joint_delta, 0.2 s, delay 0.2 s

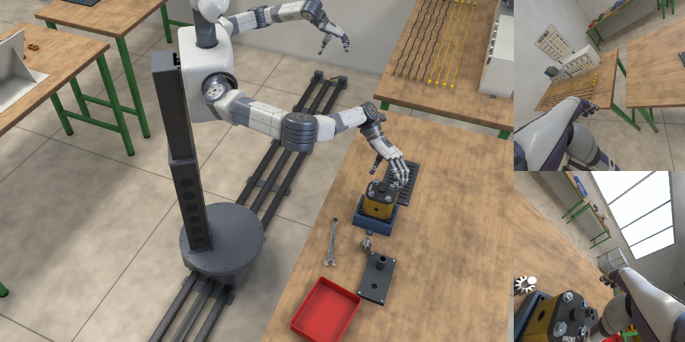R joints 112 55 -128 96 49 -88 89, 584 -487 237, -11 -39 -91, 64 -73 24, 96, tips 15 -12 123, 21 106 124, 4 106 125, -13 107 122, -28 104 102. L joints 69 45 -53 108 52 -93 49, 590 205 298, 0 0 -100, -100 0 0, 96, tips 15 12 123, 21 -106 124, 4 -106 125, -13 -107 122, -28 -104 102. Torso joints 815. Base. Camera 9 -1438 1372, 9 68 -73, 99 -17 -3

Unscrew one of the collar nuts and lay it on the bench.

R528476474420684419745500t500500500i500500500m500500500r500500500l500500500 L499500500500500501500500 B500500500
